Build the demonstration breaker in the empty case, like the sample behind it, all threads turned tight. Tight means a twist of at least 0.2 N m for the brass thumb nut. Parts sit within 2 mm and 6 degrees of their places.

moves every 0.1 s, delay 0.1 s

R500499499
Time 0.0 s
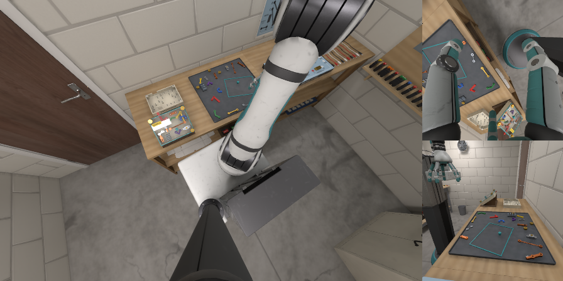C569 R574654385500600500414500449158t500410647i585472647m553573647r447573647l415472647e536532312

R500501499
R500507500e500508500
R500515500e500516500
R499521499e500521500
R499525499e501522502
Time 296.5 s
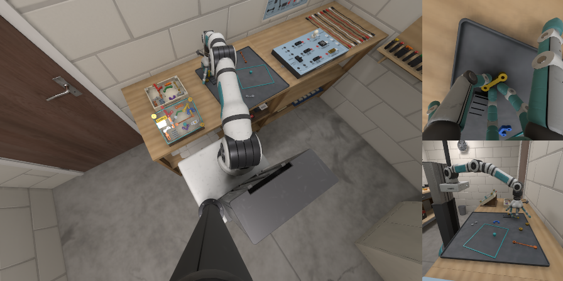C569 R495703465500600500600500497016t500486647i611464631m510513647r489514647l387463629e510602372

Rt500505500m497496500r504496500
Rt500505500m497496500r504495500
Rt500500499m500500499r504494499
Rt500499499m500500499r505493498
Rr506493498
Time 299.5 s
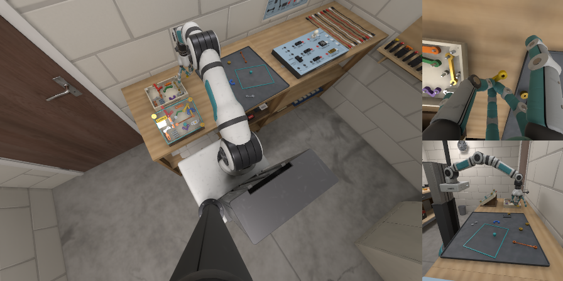C569 R452689446501600499594499465000t500494644i590471645m505507645r495506647l410471645e488585360

R453498479500509500500
R463501483500507500500
R473504487500505500500
R485506492
R495506497
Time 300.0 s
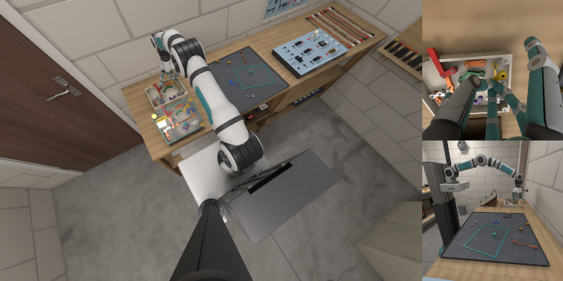C569 R430690437502600499588498452000t500494644i589471645m505507645r495506647l411471645e479589357

R500504500500500501500
R501503500
hold
R502500499
hold
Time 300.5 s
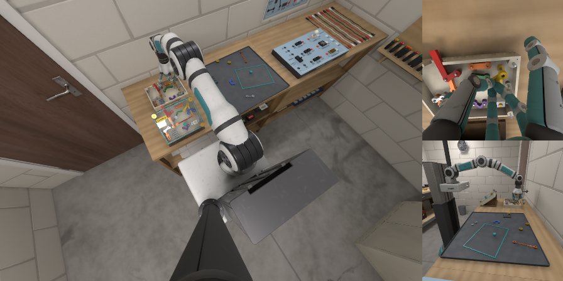C569 R429692437501600499588498452000t500494644i589471645m505507645r495506647l411471645e479590357

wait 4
R502499500
R503499500
hold
hold
R501499499
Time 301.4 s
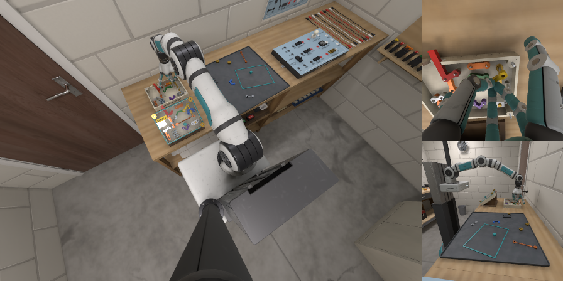C569 R430692437501600499588498452000t500494644i589471645m505507645r495506647l411471645e479590357

hold
R500500499499500497500
R499502499498500495500
R499503500498500495500
R500502499498500496500
R501502499
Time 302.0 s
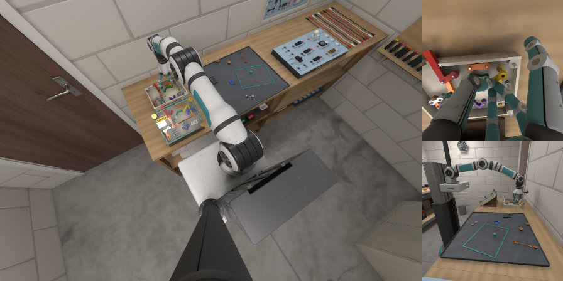C569 R429694436509600496587491452000t500494644i589471645m505507645r495506647l411471645e477598358

R502503499
R502503500
R502504500
R501504499
R501503499
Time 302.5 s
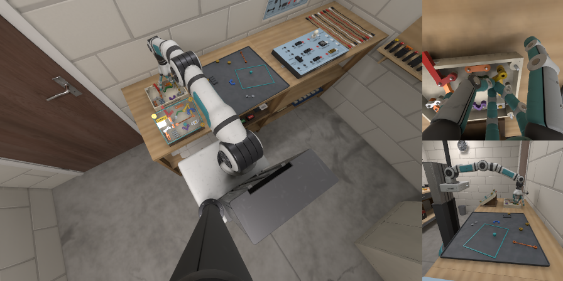C569 R429696437509599496587490452000t500494644i589471645m505507645r495506647l411471645e476600358

R501502499
R502502500
R502501500
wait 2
Rt500514490i502499499m491488490r512486487l498500499
Rt500505496i511496493m496495496r506494493l489497494
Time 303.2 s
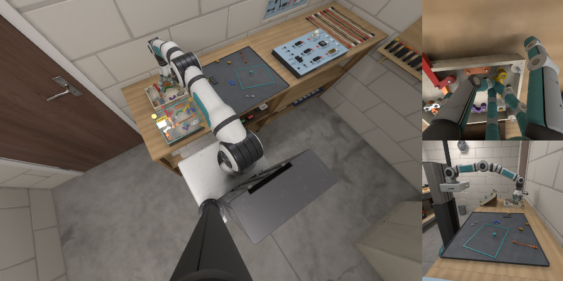C569 R429697437509600496587490452000t500494644i589471645m505507645r495506647l411471645e476601358

Rt500495501i519494488m501502500r499503498l483495490
Rt500491503i515495490m503505502r497506500
R501499499t500490504i512496491l488496491
Rt500494502i509497493l491497492
R501498499t500499501
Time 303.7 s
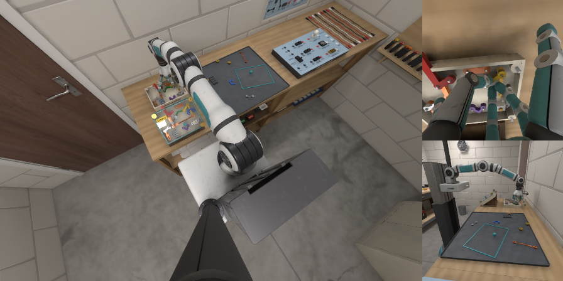C569 R429697437509600496587490452012t500485647i607465633m508511646r492511646l392465634e476601358

R501495499
R501490499
R501484500
R501481500
R501481499501500501500
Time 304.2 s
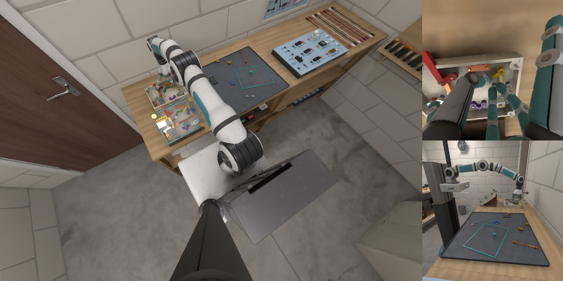C569 R429693437509600496587490452013t500485647i613463629m508511646r491512647l387463629e476597358

R501483499502500503500
R502486499502500506500
R503491499502500506500
R502494500502500504500
R501496500502500503500
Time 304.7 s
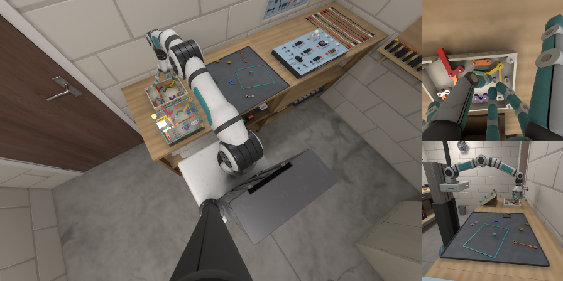C569 R429686437502600499588498452013t500485647i613463629m508511646r491512647l387463629e479587356

hold
hold
R502499499
hold
Rt500496501m503504501r498503501
Rt500478506m513518506r487518506
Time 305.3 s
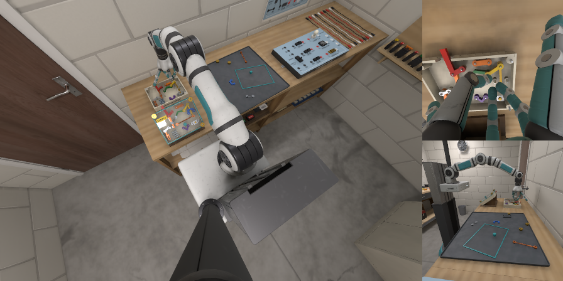C569 R429685437500600501588500452014t500485647i613463629m509512647r491512647l387463629e480585356

Rt500455507m527537507r473538507
Rt500441502m536550502r465549502
R501499499t500448495m533546495r467546495
Rt500467492r478529492
Rt500484494m510514494
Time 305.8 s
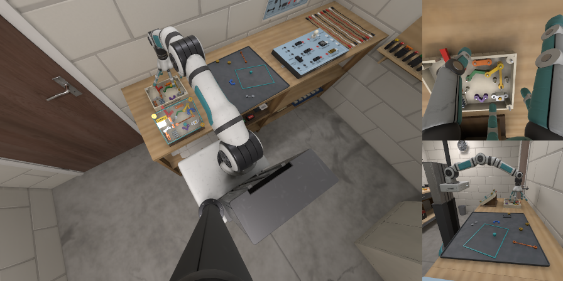C569 R429685437500600500588500452151t500416649i613463629m549568650r451568650l387463629e480585356

Rm504505497r496505497
hold
Rt500502500
R502496500t500512500m498497500r503497500
R503492500t500513500m496494500r505494500
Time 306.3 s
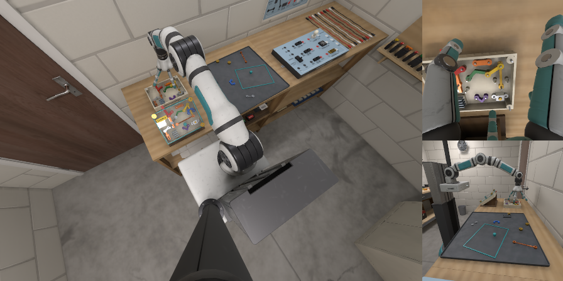C569 R429685437500600500588500452158t500414647i613463629m552572647r448572647l387463629e480585356

R509491500500496500500t500511500m494492500r506492500
R517495500500490500500t500507500m494491500r506492500
R524498501500482500500t500505500m494491500r506492500
R529501501500475500500t500504500m494491500r506491500
R531501501500469500500t500504500m494492500r506491500
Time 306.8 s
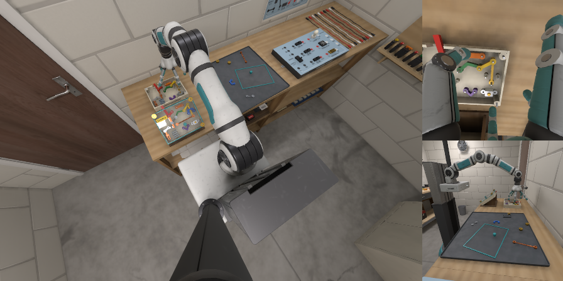C569 R438683437500600500597500476129t500428647i613463629m543559647r457559647l387463629e484579355

R534502501500464500500t500505500m493492500r506491500
R533502501500462500500t500506500m493491500r507491500
R532502502500462500500t500507500m494491500r507491500
R530502501500461499500t500508500m494491500r507491500
R529502501500461499500t500508500m494491500r507491500
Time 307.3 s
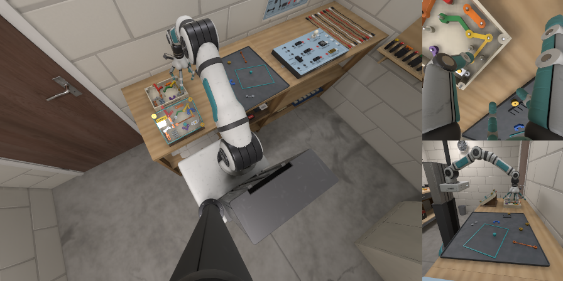C569 R455685438500600500589500545101t500437647i613463629m534546647r467545647l387463629e492573356

R528501501500461500500t500508500m493491500r507491500
R528501501500461500500t500508500m493490497r507490496
R527502501500462500500t500508500m493490493r507490492
R526502501500462500500t500509500m493490490r507491490
R526501501500461500500t500510498m494492488r506492489
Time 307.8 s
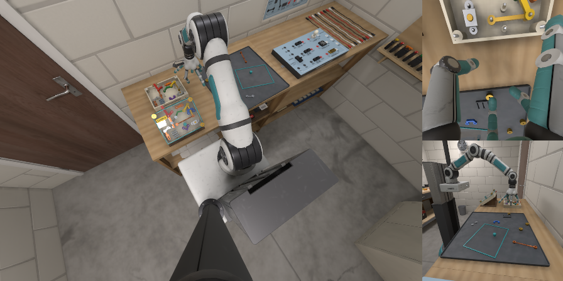C569 R470686439500600500536500593068t500450647i613463629m523531641r478531640l387463629e499570357

R526501500500461499500t500511494m494492492r506492493
R526502500500461499500t500512491m494492496r506491496
R526502501500462500500t500511489m493491499r506491499
R526501501500462500500t500510491m493491499
R526501501500461500500t500510495m496495500r503495500
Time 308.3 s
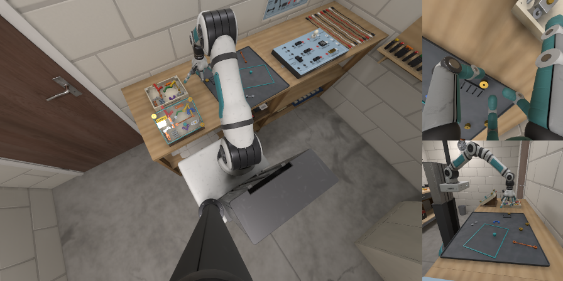C569 R484688440500600500464500593036t500468635i613463629m514519633r486519633l387463629e505568358

R526502500500461500500t500508498m497496500r503496500
R526502501500461500500t500506500
R526501501500461500500t500505500
R528502501500462500500t500506499
R528502500501462500500t500504499m500499499r500499499
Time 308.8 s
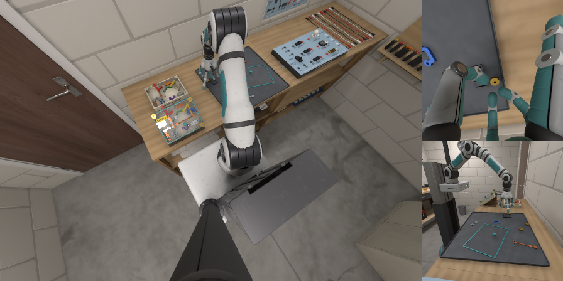C569 R498689441499600500411500545023t500478633i613463629m511515633r489515633l387463629e512567359

R529502500501461499500t500502498i499501501m498498498r502498498l501500501
R530501501500461499500t500501500i500501500m500500499r500500499l500500501
R531502501500462500500m499499500r501499500
R531503501500465500500t500503499i497501502m499498499r501498499l503501503
R530504501500468500500t500505497i494501505m497496497r503496497l506502505
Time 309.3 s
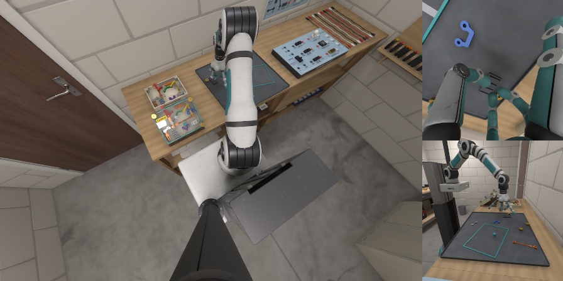C569 R514691442500600500403500475018t500481632i612464630m510513632r490513632l388464630e519568360

R527505501500473500500t500501501i501499499m501501501r499501501l499500498
R523505500501478500500
R517506500501485499500t500498502m502503502r498503502
R510508499500492499500
R505506499
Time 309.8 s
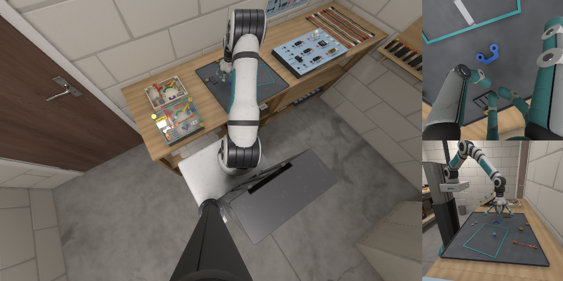C569 R525695442500600500418500443019t500482632i613463629m510514633r490514633l392465633e524570361

R502503499
hold
hold
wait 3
R498499499
hold
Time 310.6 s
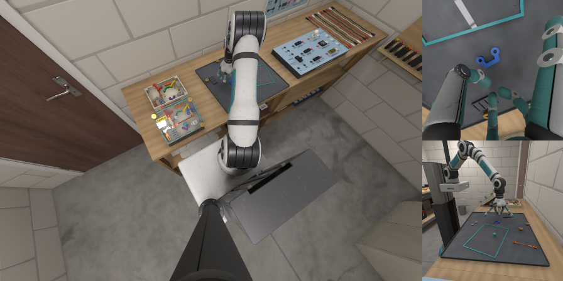C569 R526696442500600500418500443019t500482632i613463629m510514633r490514633l392465633e524571362

hold
hold
R504498498
R508498498500501500500
R513498499500503500500
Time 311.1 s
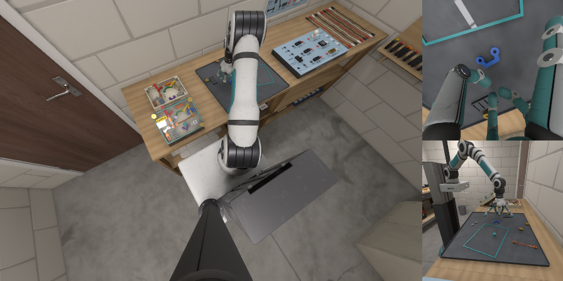C569 R527696442500600500418500443019t500482632i613463629m510514633r490514633l392465633e525571361

R516499500500505500500
R514503499500505500500
R510509499501504500500
R506516499501503500500
R503520499
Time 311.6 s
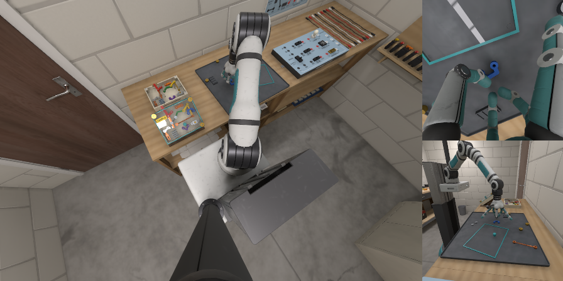C569 R533700442500600500414500450019t500482632i613463629m510514633r490514633l392465633e528573363

R501519499
R500514499500500500500
R500508499
R500503499
hold
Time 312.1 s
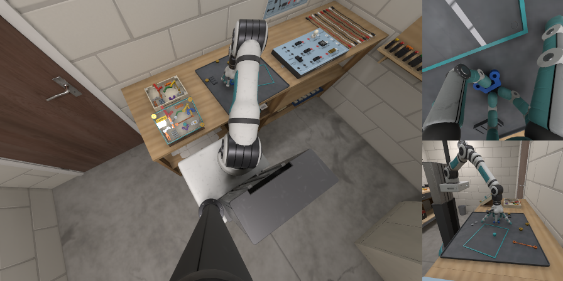C569 R534707442500600500413500450019t500482632i613463629m510514633r490514633l391465633e528578365

Rl500499500
hold
Rl496499496
Rt500502500m499499500r501499500l495499495
Rt500505500m497496500r503496500l496499496
hold
Rt500505500m497496500r503496500
Rt500505500m497496500r503496500
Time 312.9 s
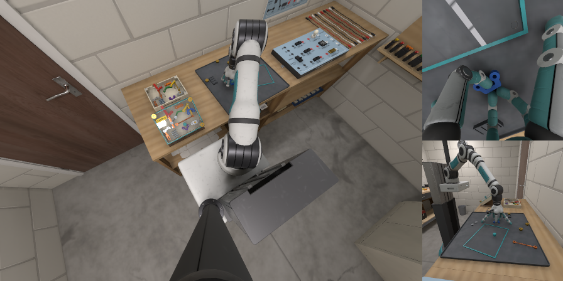C569 R533707442500600500413500450011t500486632i613463629m508511633r492511633l391465632e528578365

Rt500503500m497496500r503496500
Rt500502498m499498498r501498498l497499497
Rt500505495i496501504m497496495r503496495l499500499
R500500499t500508492i494502505m495494492r505493492l502501502
Rt500509493i494502505m495493493l505501504
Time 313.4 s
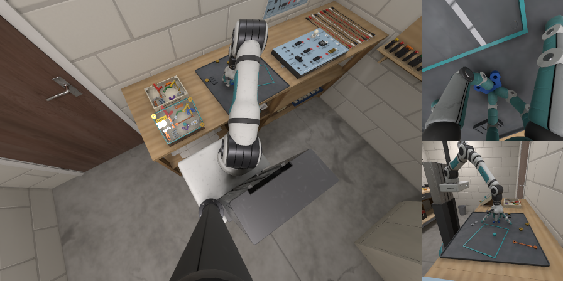C569 R533707442500600500413500450007t500489632i612464630m507510633r493510633l391465633e528578365

R500498499i494502505l506502505
R500493498i494502505l507502505
R499486498i494502505l506502505
R497477499500502500500i494502504l504501503
R492470499500504500500i494502504l505501503
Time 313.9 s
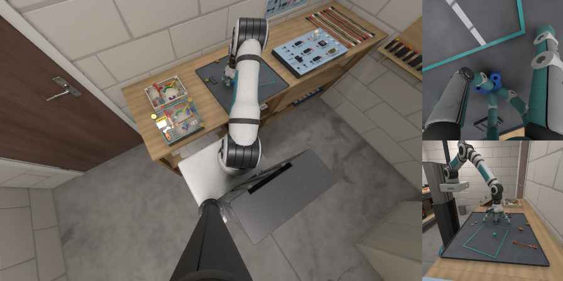C569 R533703442500600500413500450007t500489632i603467638m507510632r493510632l398467639e528574363

R481472498500508500500i494502504l502501502
R469478497500512500500i494502504
R455486495501518501500l502501501
R444492495501524501500l502500501
R438497494500529501500
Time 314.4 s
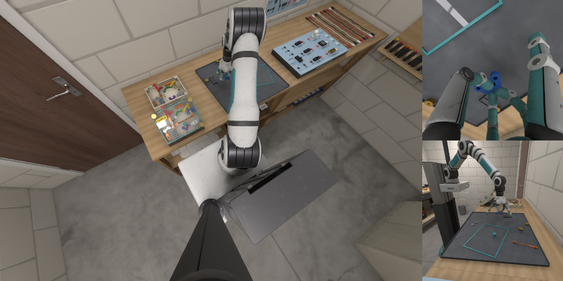C569 R517692441499600501404500473007t500489632i594469643m507510632r493510632l402469641e518567359

R435499495501532502500l502501501
R435500495501534502500
R436500494501535502500
R436500494501535502500l503501501
R435500495501535503500
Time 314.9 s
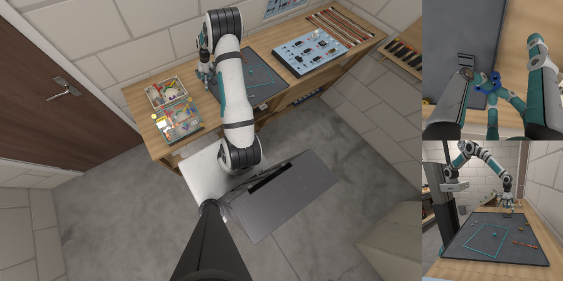C569 R481692439499600503406498534007t500489632i594469643m507510632r493510632l405470643e502569357

R436500495500534503500t500508494l503501501
R438500495500531503500r505492494l504501502
R443501495501526503500
R450502496501521502500
R461502497500515502500
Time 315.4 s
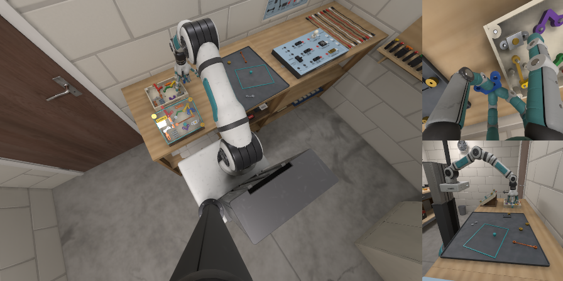C569 R448693436497600506439494579007t500489632i594469643m507510632r494510632l410471645e487576356

R471504497500510502500
R483505498500506501500
R493506499
R499505499
R501502500
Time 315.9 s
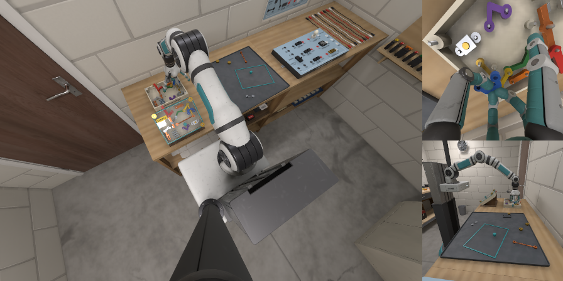C569 R436696436497600506451494587007t500489632i594469643m506510632r494510632l411471645e482581356

R501500500
hold
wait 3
Rm497492494r503492493
R503499500
hold
